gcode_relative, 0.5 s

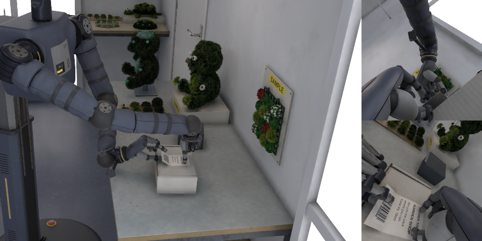R 604 44 90, 0 1 -100, -18 98 1, 19, tips 15 23 124, 15 70 125, 6 44 75, -10 40 66, -21 39 59. L 519 13 105, 91 32 -26, -29 3 -96, 12, tips 15 -26 125, 15 -63 126, 6 -43 73, -10 -40 66, -22 -40 59. Base. Camera 935 -1505 1038, -20 87 -45, 96 26 7

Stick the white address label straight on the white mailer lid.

T1 G91 G1 X0.0 Y0.1 Z-0.3 A0.0 B0.0 C0.0 S21.9
T1 M100 (thumb) -0.3 -0.7 0.0
T1 M100 (index) 0.1 1.0 -0.6
T2 G91 G1 X-42.0 Y0.4 Z13.8 A-1.4 B2.6 C-0.1 S14.3
T2 M100 (thumb) 0.1 1.9 -1.1
T2 M100 (index) 0.2 -4.0 0.0
T2 M100 (middle) 0.2 0.1 1.0
